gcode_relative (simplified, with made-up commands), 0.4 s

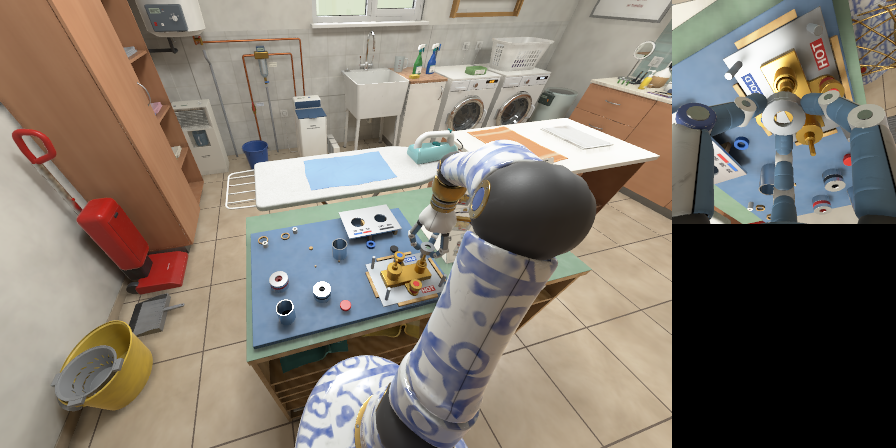R 416 -243 148, -1 -1 -100, -57 82 0, 34, tips 0 -25 146, 21 13 146, -22 13 146. Base. Camera 20 130 685, 71 -18 -68, -25 -97 0

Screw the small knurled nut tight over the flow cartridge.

G91 G1 X-2.0 Y1.3 Z-11.1 A-0.2 B-1.0 C0.2 S19.6
